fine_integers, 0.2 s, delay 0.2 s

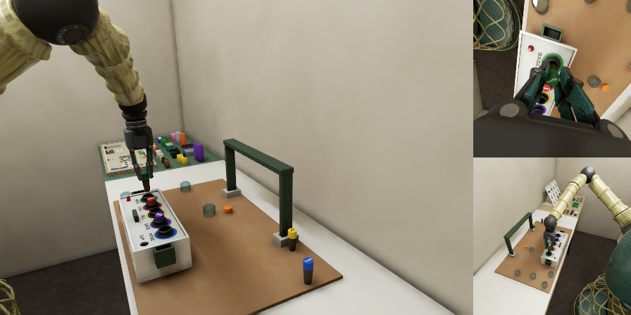R 627 -65 197, 2 -1 -100, 100 -7 2, 21. Base. Camera 436 -1068 538, 45 84 -30, 87 -48 -5
62736,-6531,19702,22826,21298,46,2131,0,0,0

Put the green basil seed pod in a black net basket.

62792,-6707,16833,22880,21351,-40,1990,12,1,1
